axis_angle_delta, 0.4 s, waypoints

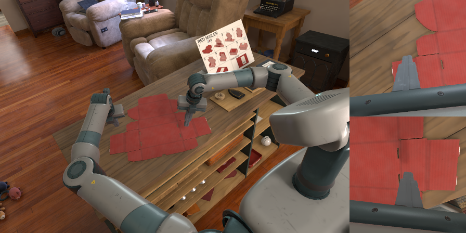R 682 -100 63, 22 14 -97, -51 -83 -23, 0. L 880 192 89, 43 -17 -89, -37 -93 0, 0. Base. Camera -35 337 863, 66 -35 -66, -54 -83 -10

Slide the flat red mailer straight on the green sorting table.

right position: 5.3 -6.8 2.6; rotation: -0.83 -0.48 0.29 25.5
left position: 0.0 0.0 0.0
base: 0.0 0.0 0.0
